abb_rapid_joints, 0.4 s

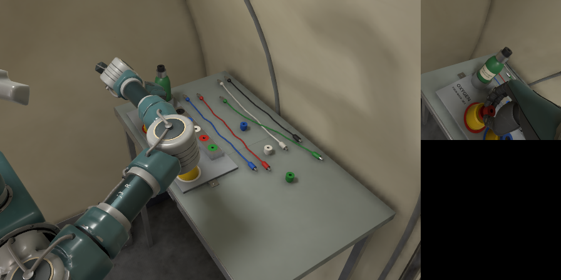R joints 97 -14 -93 70 -119 77 -101, 542 288 77, 1 2 -100, 98 18 2, 13, tips 14 32 124, 24 58 124, 6 62 125, -10 43 56, -22 42 51. Torso joints 625. Base. Camera 76 -530 794, 49 56 -67, 75 -66 0
MoveAbsJ [96.9,-13.9,-93.1,70.0,-119.1,77.2,-101.5], vmax, fine, tool0;
g_MoveTo 13.2;
Set_thumb [14.1,32.0,123.6];
Set_index [24.1,58.3,124.0];
Set_middle [6.0,62.0,124.6];
Set_ring [-10.4,42.7,56.0];
Set_little [-21.9,41.9,50.9];
Set_torso [625.5];
Set_base [0.0,0.0,0.0];

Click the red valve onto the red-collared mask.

MoveAbsJ [93.7,-14.0,-90.8,69.7,-122.1,79.0,-102.8], vmax, fine, tool0;
g_MoveTo 0.0;
Set_thumb [18.2,58.0,112.6];
Set_index [22.1,49.8,120.9];
Set_middle [5.4,47.8,119.0];
Set_ring [-10.6,43.0,55.8];
Set_little [-21.4,41.9,50.9];
Set_base [0.0,-0.2,0.0];
